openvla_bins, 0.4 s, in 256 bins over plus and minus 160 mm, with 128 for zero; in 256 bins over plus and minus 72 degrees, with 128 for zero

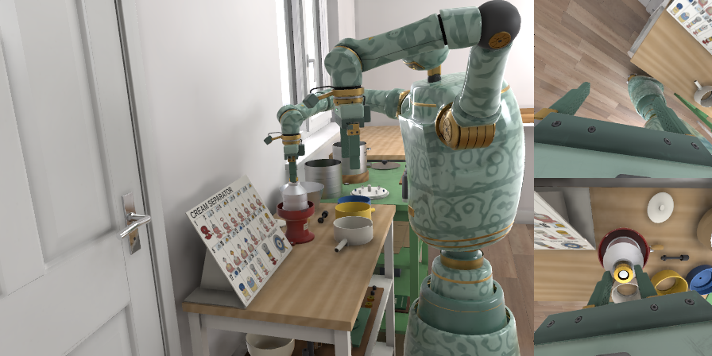R 93 -4 1789, 7 97 24, 11 -25 96, 40. L 183 -45 1114, 8 97 24, 0 -24 97, 110. Base. Camera 662, -8 -97 -24

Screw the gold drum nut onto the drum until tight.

128 128 128 128 127 128 10 128 128 128 128 128 128 255 128 128 128
